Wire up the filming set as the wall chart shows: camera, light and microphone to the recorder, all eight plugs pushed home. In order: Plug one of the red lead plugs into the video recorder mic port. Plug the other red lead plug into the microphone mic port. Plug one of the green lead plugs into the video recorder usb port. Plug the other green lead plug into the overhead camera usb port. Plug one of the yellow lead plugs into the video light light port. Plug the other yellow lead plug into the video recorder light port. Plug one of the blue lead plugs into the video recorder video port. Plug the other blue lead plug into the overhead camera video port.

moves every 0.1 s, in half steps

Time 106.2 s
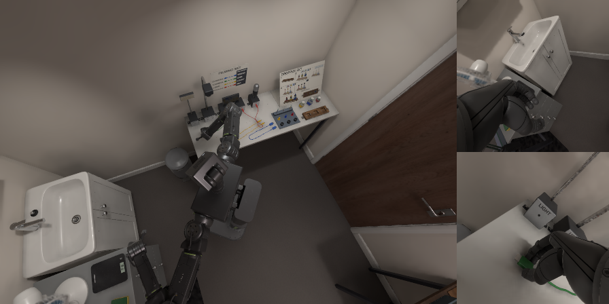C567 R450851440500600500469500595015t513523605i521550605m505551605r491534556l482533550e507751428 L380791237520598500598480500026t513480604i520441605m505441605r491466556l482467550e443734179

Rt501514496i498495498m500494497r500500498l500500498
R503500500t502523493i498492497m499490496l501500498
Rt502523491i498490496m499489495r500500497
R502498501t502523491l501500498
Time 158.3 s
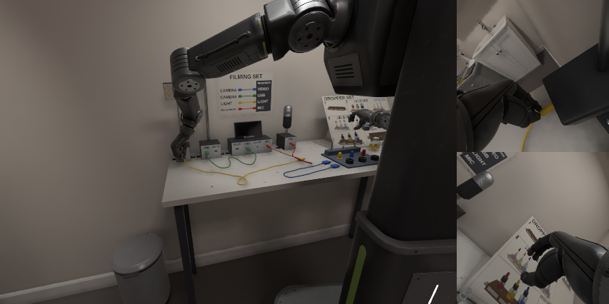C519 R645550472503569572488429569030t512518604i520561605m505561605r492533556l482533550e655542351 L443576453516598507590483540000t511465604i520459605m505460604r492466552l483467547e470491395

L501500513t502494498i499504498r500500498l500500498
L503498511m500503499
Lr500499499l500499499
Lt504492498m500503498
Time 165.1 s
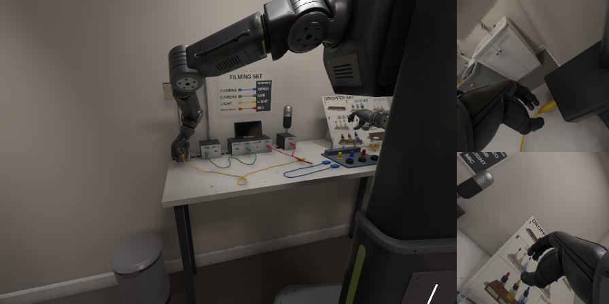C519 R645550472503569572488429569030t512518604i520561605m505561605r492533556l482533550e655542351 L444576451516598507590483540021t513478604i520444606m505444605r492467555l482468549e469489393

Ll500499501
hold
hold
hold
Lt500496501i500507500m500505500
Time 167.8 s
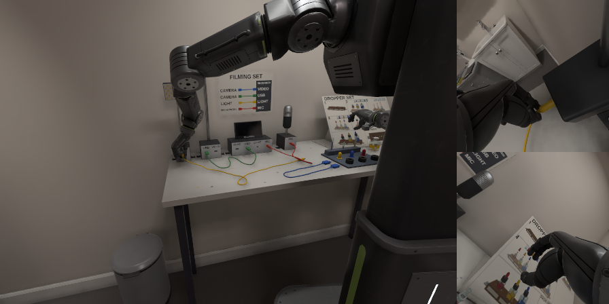C519 R645550472503569572488429569030t512518604i520561605m505561605r492533556l482533550e655542351 L444577451516598507590483540000t512468605i520456606m505457605r492466548l482466544e470490394

hold
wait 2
L501496506
L500496507r500499499l500499500
L501496510
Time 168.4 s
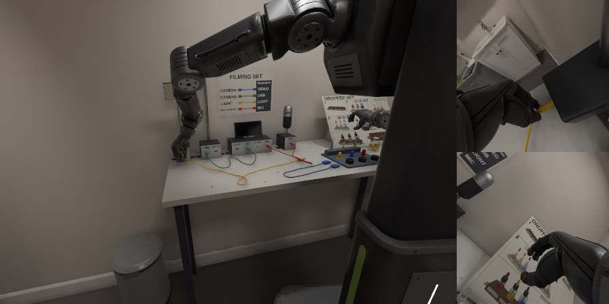C519 R645550472503569572488429569030t512518604i520561605m505561605r492533556l482533550e655542351 L444577451516599506590483540000t511468605i520456606m504458605r492465547l482465543e470490395

L500496512
L500496512
L499496513
hold
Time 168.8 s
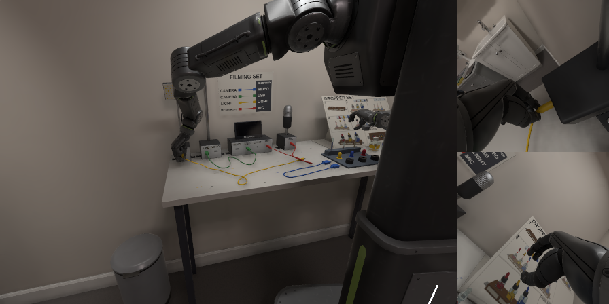C519 R645550472503569572488429569030t512518604i520561605m505561605r492533556l482533550e655542351 L443577452516599506590483540000t511468605i520456606m504458605r492465547l481465543e470490395

hold
hold
L503498514
L504498517
hold
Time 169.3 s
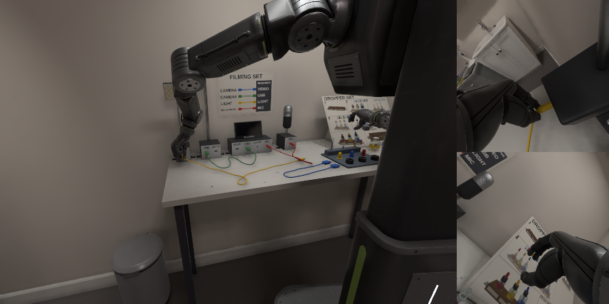C519 R645550472503569572488429569030t512518604i520561605m505561605r492533556l482533550e655542351 L443577452516599506590483540000t511467605i520456606m504458605r492465547l481465543e471491395

L504496519
hold
L504496517
hold
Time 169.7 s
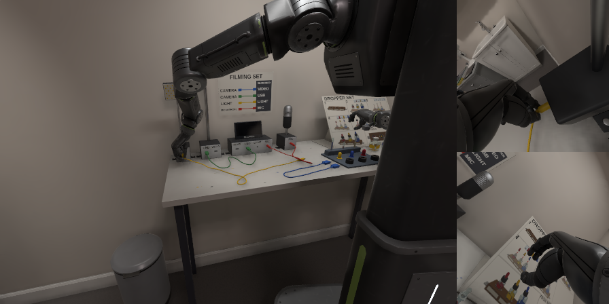C519 R645550472503569572488429569030t512518604i520561605m505561605r492533556l482533550e655542351 L443577453516599506590483540000t511467604i520456606m504458605r492465547l481465543e471491396

hold
hold
L503496507500504500500r500499500
L502496501498508499500t503494497i500505498m501500498r500500501l500500501
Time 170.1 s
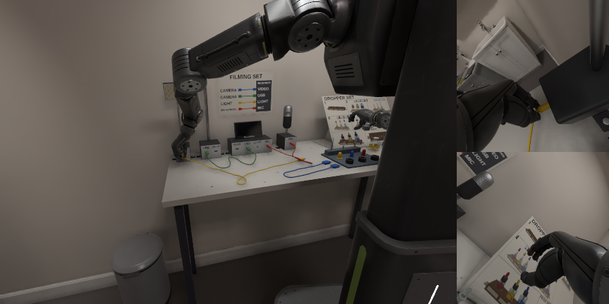C519 R645550472503569572488428569030t512518604i520561605m505561605r492533556l482533550e655542351 L444577453516599506590483540000t510467604i520455606m504458605r492464547l481465543e471491396

L501496498t502504499i501494500m501490500r500501503l500501502
L502498501t502512500i501488499m501484500r500502507l501502506
Lt501513501i500486500m500485501r500501505l501501504
Li499488499
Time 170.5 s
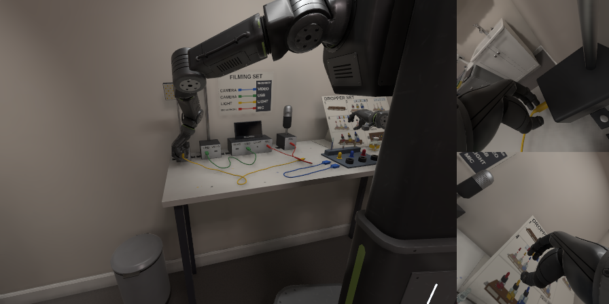C519 R645550472504569572488429569030t512518604i520561605m505561605r492533556l482533550e655542351 L444577454517599505591483537019t513476604i521445606m505444605r492466553l482467548e471490396

Lt500504500i499495499m500497500r500500502l500500501
Li499499500l500500501
L502492494i500501500r500500502l500500501
L500484493l500500501
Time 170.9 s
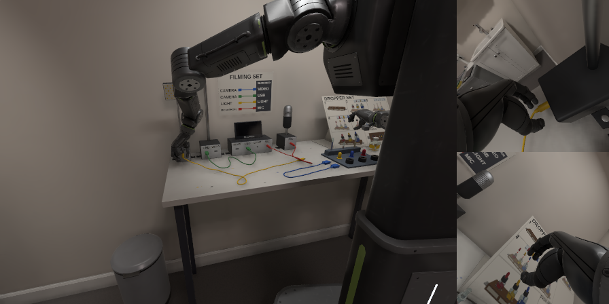C519 R645550472503569572488429569030t512518604i520561605m505561605r492533556l482533550e655542351 L444576453517598505591483537027t513480604i520440605m505441605r492466555l482466549e470490395

L498474492r500500501
L497464489
L498454485l500501501
L497444479
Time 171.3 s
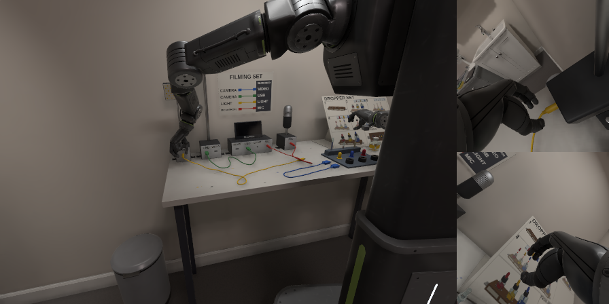C519 R645550472503569572488429569030t512518604i520561605m505561605r492533556l482533550e655542351 L443571451516599505591483537027t513480604i520441605m505441605r492466555l482467550e469487393

L497438467
L500438460499502502500
L512452463501512503500
L525470471503524502500
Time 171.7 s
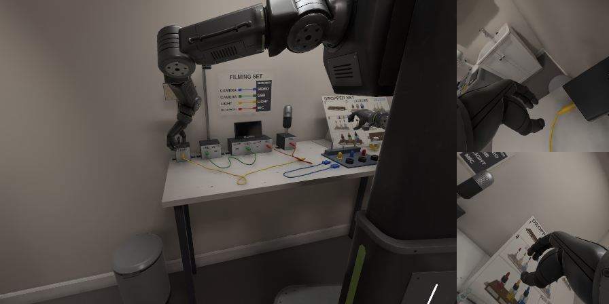C519 R645550472503569572488429569030t512518604i520561605m505561605r492533556l482533550e655542351 L443562446515599505593484534027t513480604i520441605m505441605r492466556l482467550e466480386

L541484476505538503500
L553492476507548504500
L562494473507558507500
L569494470509566508500
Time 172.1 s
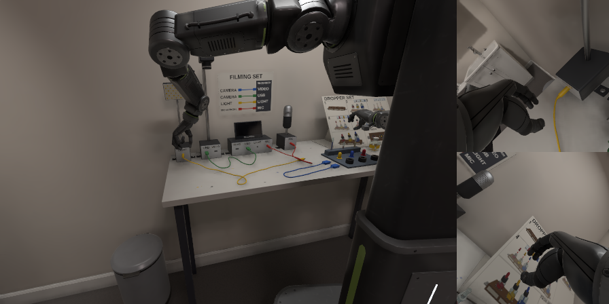C519 R645550472503569572488429569030t512518604i520561605m505561605r492533556l482533550e655542351 L451561442513599504599487507027t513480604i520441605m505441605r492466556l482467550e464475379

L574494469509570508500
L577492468510572506500
L577494468510570506500
L574492469510568506500
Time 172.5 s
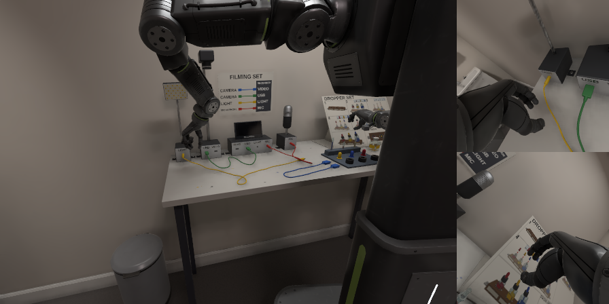C519 R645550472503569572488429569030t512518604i520561605m505561605r492533556l482533550e655542351 L463560438510599505594492468027t513480604i520441605m505441605r492466556l482467550e464468372

L569494470510562506500
L562494473508556505500
L554496478507550504500
L548496480507544504500
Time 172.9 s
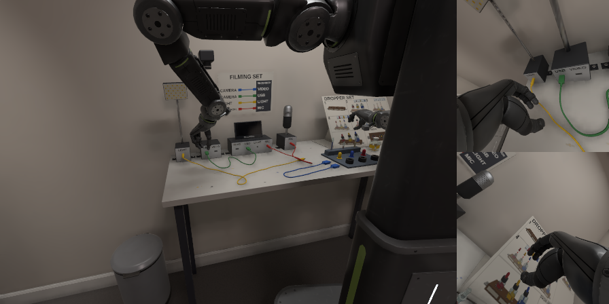C519 R645550472503569572488429569030t512518604i520561605m505561605r492533556l482533550e655542351 L472559434508599507580498440027t513480604i520441605m505441605r492466556l482467550e464463368

L541496483505538503500
L536496485505532503500
hold
L513498494
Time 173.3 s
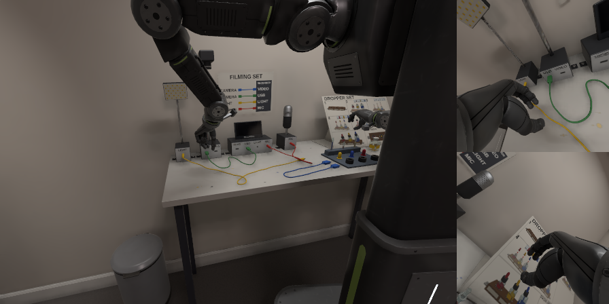C519 R645550472503569572488429569030t512518604i520561605m505561605r492533556l482533550e655542351 L477559432507599508569501428027t513480604i520441605m505441605r492466556l482467550e465461366

L507498497
L504498498500502500500
hold
hold
B500497498
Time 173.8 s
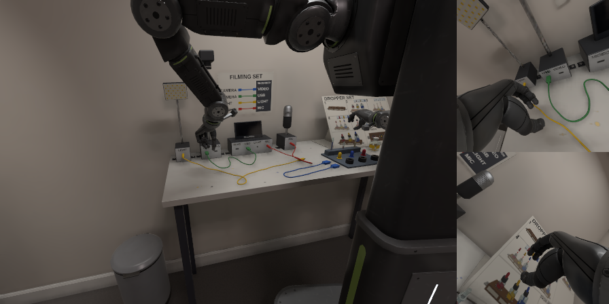C519 R645550472504569572488429569030t512518604i520561605m505561605r492533556l482533550e655542351 L478559432508599508568501427027t513480604i520441605m505441605r492466556l482467550e465461366

B499489492
B498477484
B498465475
B497454468
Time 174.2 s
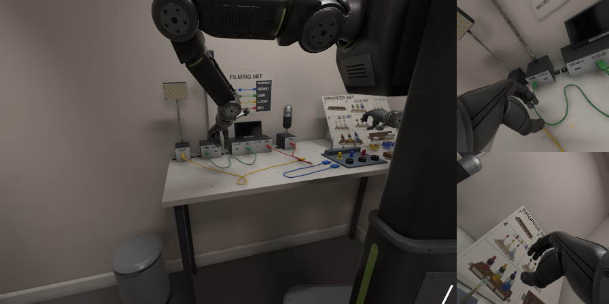C519 R659550469507569572491429569030t512518604i520561605m505561605r492533556l482533550e665542348 L490559437508599508565500424027t513480604i520441605m505441605r492466556l482467550e474461371

B496446463
B495441459
B494438456
B494437455
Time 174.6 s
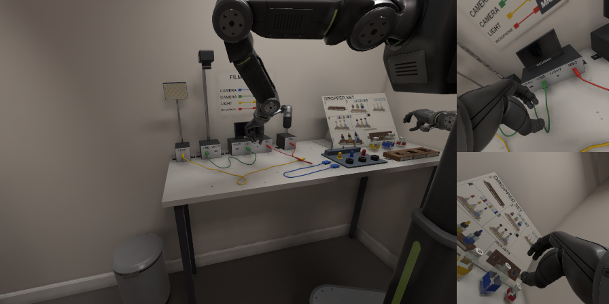C519 R704550456517569570501429570030t512518604i520561605m505561605r492533556l482533550e688542337 L532559448509599506553501415027t513480604i520441605m505441605r492466556l482467550e503461384

B494438456
B495443459
B496449464
B497458470
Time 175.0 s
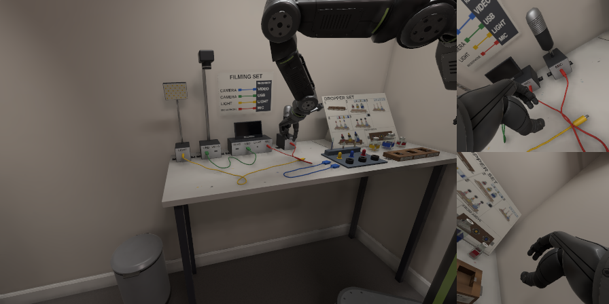C519 R740550440525569568509429569030t512518604i520561605m505561605r492533556l482533550e710542323 L568558452509599505543501410027t513480604i520441605m505441605r492466556l482467550e532461392

B497468477
B498480486
B499492494
hold
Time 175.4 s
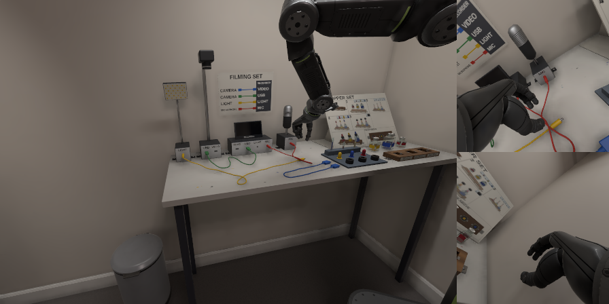C519 R750550434527569567512429569030t512518604i520561605m505561605r492533556l482533550e718542316 L578558452509599505539501408027t513480604i520441605m505441605r492466556l482467550e543461395

hold
hold
hold
hold
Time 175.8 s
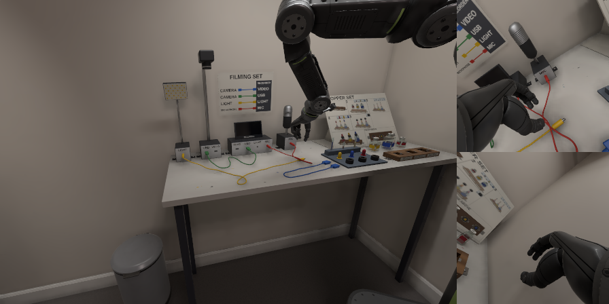C519 R749550434527569567512429569030t512518604i520561605m505561605r492533556l482533550e717542317 L578559452510599505539501408027t513480604i520441605m505441605r492466556l482467550e543461395

hold
hold
hold
L498520496
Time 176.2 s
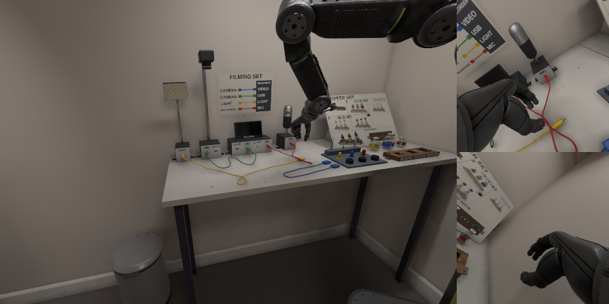C519 R749550434528569567511429569030t512518604i520561605m505561605r492533556l482533550e717542317 L577559452510599505539501408027t513480604i520441605m505441605r492466556l482467550e543461395

L495542492500498500500
L492556490
L492554490
L494538491499498502500
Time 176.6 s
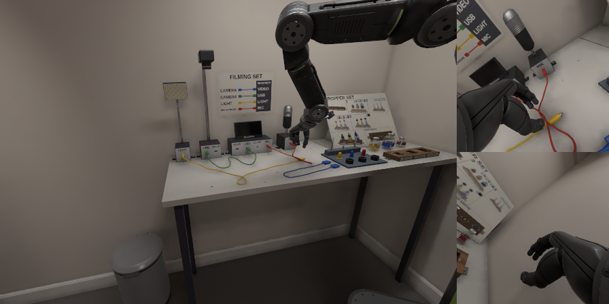C519 R749550434527569567511429569030t512518604i520561605m505561605r492533556l482533550e718542317 L576567451510599505540500408027t513480604i520441605m505441605r492466556l482467550e544465397

L497520493
hold
L502502497500500500500
hold
hold
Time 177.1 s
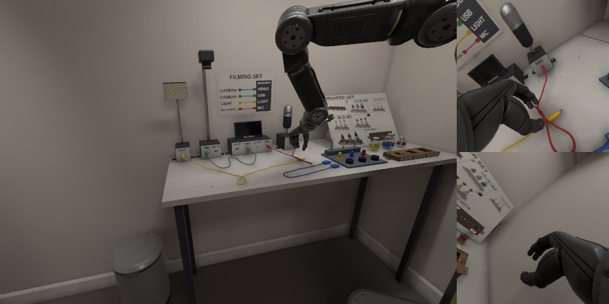C519 R749550434527569567511429569030t512518604i520561605m505561605r492533556l482533550e718542317 L576569451510599504541500409027t513480604i520441605m505441605r492466556l482467550e544467398

L508516503t500496500i500504500m500504500
L513532506500498500500
L516546508t500499500i499500500m499500500
L516552508t500495499i500502499m500502499r500500499l501500499
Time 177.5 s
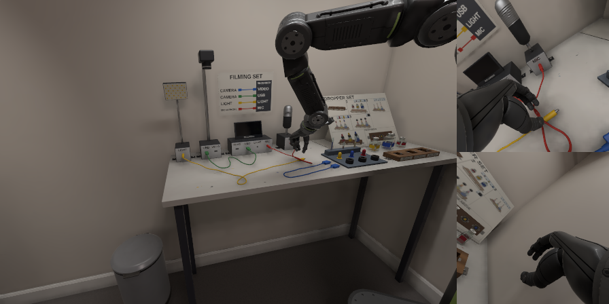C519 R749550434527569567511429569030t512518604i520561605m505561605r492533556l482533550e717542317 L577573452510599504541500409021t513477604i520444605m505444605r492466556l482467550e545471401

L513550506t500499500i500501500m500502500r500501500l501500500
L508544503t500498500m500501500r499500500
L506536499t500495499i500503500m500502500r500500499l500499499
L502528497t500501500i500501500m500500501r500499500l500499500
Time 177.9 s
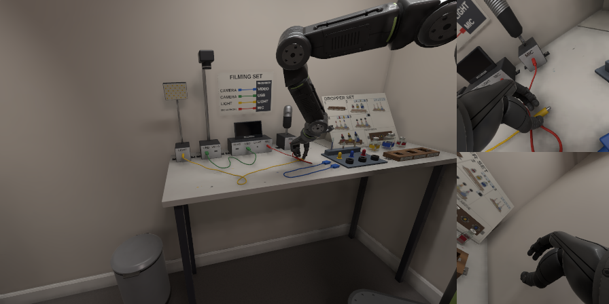C519 R749550434527569567511429569030t512518604i520561605m505561605r492533556l482533550e717542317 L579581453510599504541500409016t513474604i520446605m505445605r491466555l482467550e546478404

L502518497t500498500i500501500m500501500
Lt500503501i500499500r500500501l500500501
L501502498
hold
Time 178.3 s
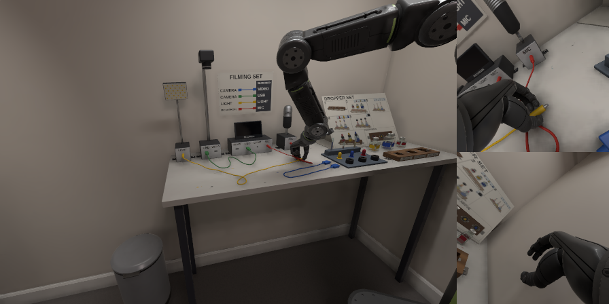C519 R749550434527569567511429569030t512518604i520561605m505561605r492533556l482533550e717542317 L579583453510599504541500409016t513474604i520446605m505446605r492466556l482467550e547480405

Lm500499501
hold
Lt500495500i500504500m500504501
hold
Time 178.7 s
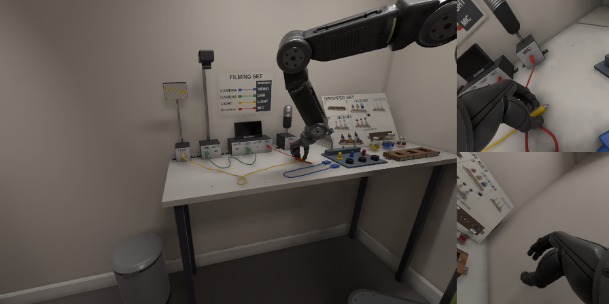C519 R749550434527569567511429569030t512518604i520561605m505561605r492533556l482533550e717542317 L579583453510599504541500409017t513475604i520446605m505446605r492466556l482467550e547480405

Lt500495500i500504500m500505500
L500502496t500495500i500504500m500505500
Lt500501500i500504500m500501500
Lt500495498i500501499m500502499
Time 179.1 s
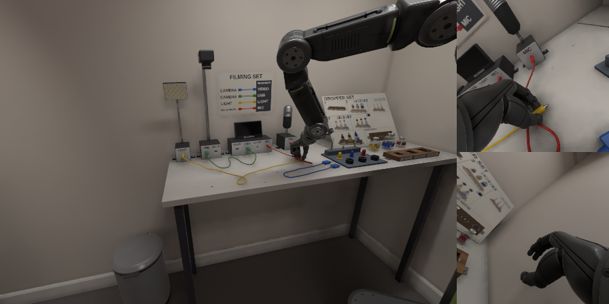C519 R749550434527569567512429569030t512518604i520561605m505561605r492533556l482533550e717542317 L579583453509599505541500409009t513472605i520450606m505450605r492466556l482467550e547479405

Lt501486495i499505498m500506497r500500498l500500498
Lt502478491i498508496m499509495
Lt502479491i498510496m499510495r500500497l501500498
Ll501500498
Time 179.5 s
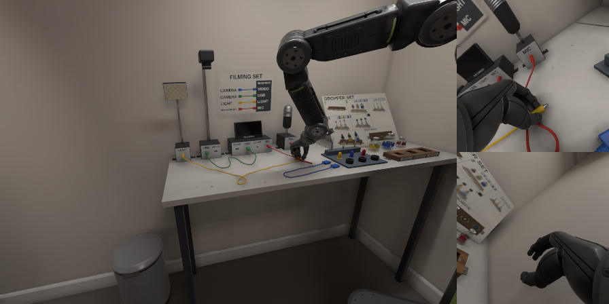C519 R749550434527569567512429569030t512518604i520561605m505561605r492533556l482533550e717542317 L579583453510599504541500409006t513469604i520451605m505450604r492466553l482467548e547480405

L501502498r500500498
Lr500500498l500500498
Lr500500498l500500498
L501504498
Lr500500498l500499498
hold
L501500498
L501494498r500499498l500499498
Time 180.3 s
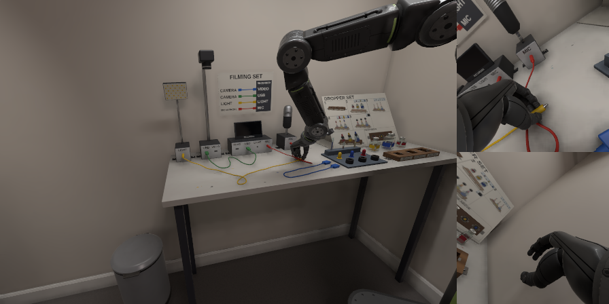C519 R749550434527569567512429569030t512518604i520561605m505561605r492533556l482533550e717542317 L579583453510599504541500409006t513469604i520451605m505450604r492466549l482466544e547480405

L501486498
L501478498
L504468493
L508462484r499499499
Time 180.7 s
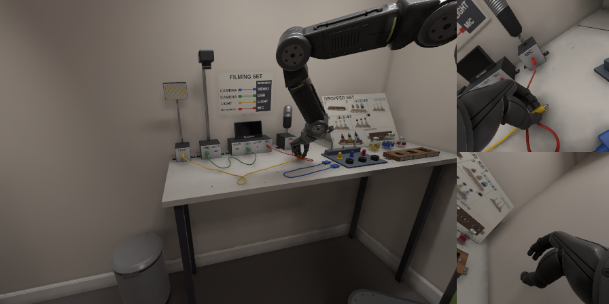C519 R749550434528569567511429569030t512518604i520561605m505561605r492533556l482533550e717542317 L579580452510599504541500409006t513469604i520451605m505450604r492465547l482465543e546478404

L515458469500494500500
L519458455500486500500
L522462443500478500500
L521464437500472500500
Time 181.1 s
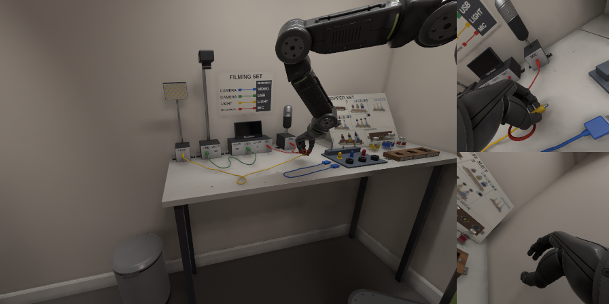C519 R749550434528569567511429569030t512518604i520561605m505561605r492533556l482533550e717542317 L582574445509599505549500413006t513469604i520451605m505450604r491465547l482465543e545473402

L518472445500474500500
hold
L506492483
hold
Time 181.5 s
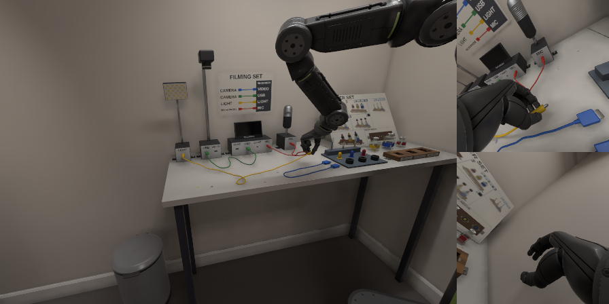C519 R749550434527569567512429569030t512518604i520561605m505561605r492533556l482533550e717542317 L583571440509599506556500417006t513469604i520451605m505450604r491465547l482465543e545473401

hold
hold
hold
hold
L486494500497488498500
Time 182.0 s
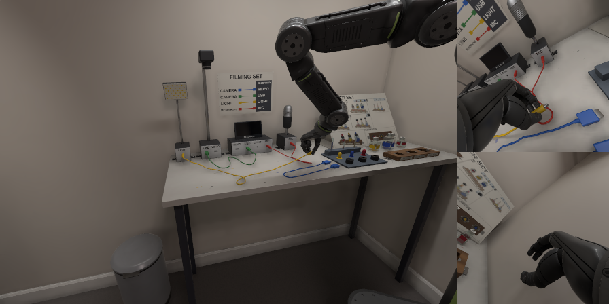C519 R749550434527569567511429569030t512518604i520561605m505561605r492533556l482533550e717542317 L583571440509599506557500418006t513469604i520451605m505450604r491465547l482465543e545473401

L467490500494476494500
L447484502492462490500
L432482502491454487500
L420478504488444485500
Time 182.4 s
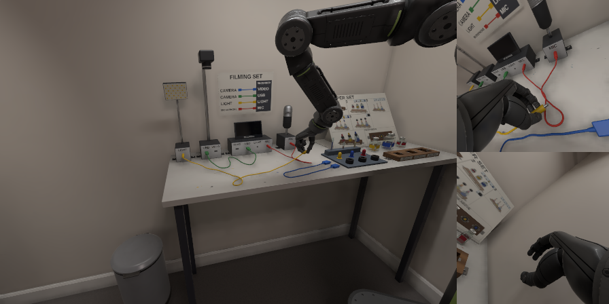C519 R749550434527569567511429569030t512518604i520561605m505561605r492533556l482533550e717542317 L576569440513599504570494429006t513469604i520451605m505450604r491465547l482465543e544468399

L409476506486436484500
L404476510486432484500
L404480517486430484500
L409490525486432484500
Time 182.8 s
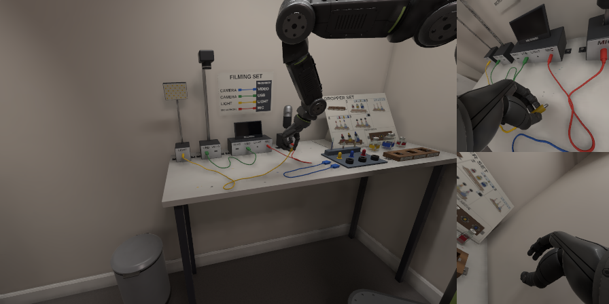C519 R749550434527569567511429569030t512518604i520561605m505561605r492533556l482533550e718542317 L563567441519598502587484454006t513469604i520451605m505450604r491465547l482465543e543461395

L416496532487436483500
L427502534489440484500
L434504534490446486500
L441504529490452489500
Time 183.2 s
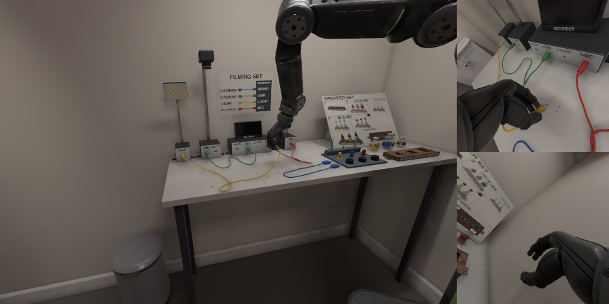C519 R749550434527569567511429569030t512518604i520561605m505561605r492533556l482533550e718542317 L548566447529596504596472493006t513469604i520451605m505450604r491465547l482465543e543461396

L446504525490456489500
L456504522492462490500
L465502518495470492500
L476500511496480495500
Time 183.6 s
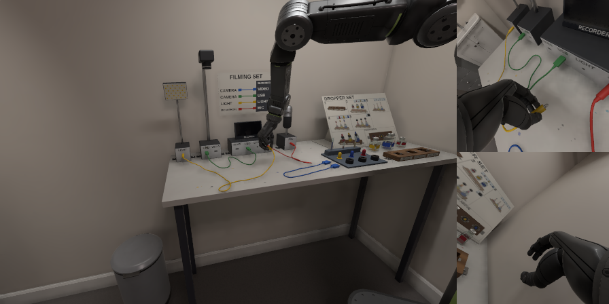C519 R749550434527569567511429569030t512518604i520561605m505561605r492533556l482533550e718542317 L540567451533594506593466516006t513469604i520451605m505450604r491465547l482465543e544465398

hold
L497498501500496500500
hold
hold
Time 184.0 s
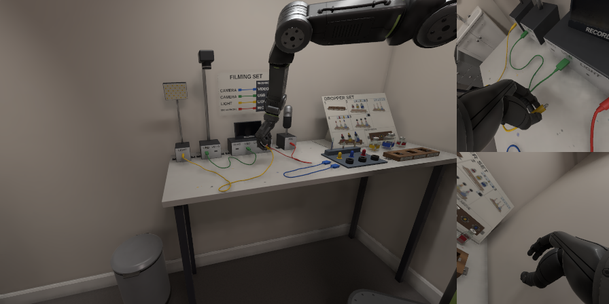C519 R749550434527569567511429569030t512518604i520561605m505561605r492533556l482533550e718542317 L539567452534594507592466520006t513469604i520451605m505450604r491465547l482465543e544466399

hold
L496508521503498502500
L491520544510496504500
L489530566514494504500
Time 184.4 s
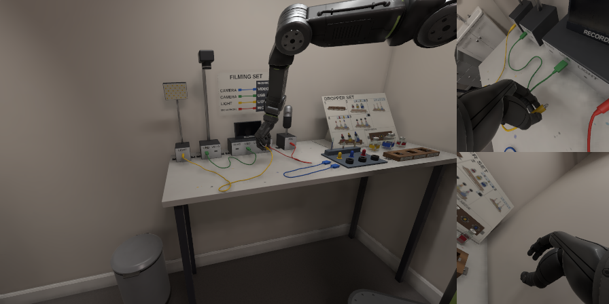C519 R749550434527569567512429569030t512518604i520561605m505561605r492533556l482533550e718542317 L538569455533594509592466520006t513469604i520451605m505450604r491465547l482465543e544468400

L485532576514494504500
L485528576512496503500
L487522570
L492516558506498502500
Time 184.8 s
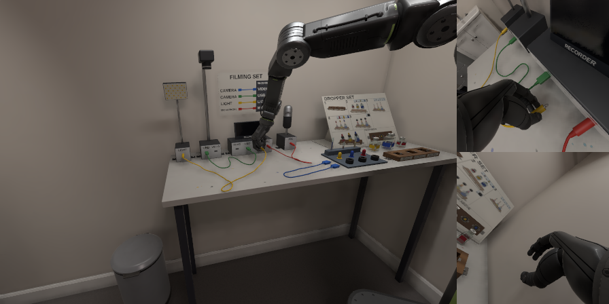C519 R749550434527569567511429569030t512518604i520561605m505561605r492533556l482533550e718542317 L535574467531594515592466520006t513469604i520451605m505450604r491465547l482465543e547477406

L493510548
hold
L498502515
hold
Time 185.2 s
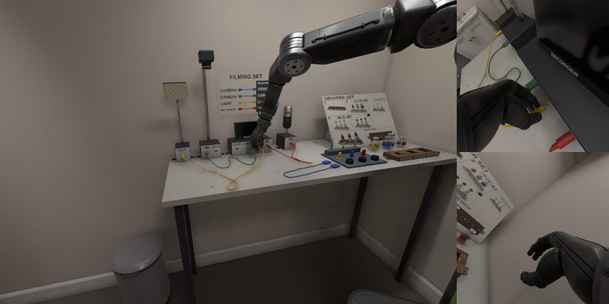C519 R749550434527569567511429569030t512518604i520561605m505561605r492533556l482533550e718542317 L534575473531594517592466520006t513469604i520451605m505450604r491465547l482465543e549481410

L500498500502500501500
hold
hold
hold
L502498501503498499500
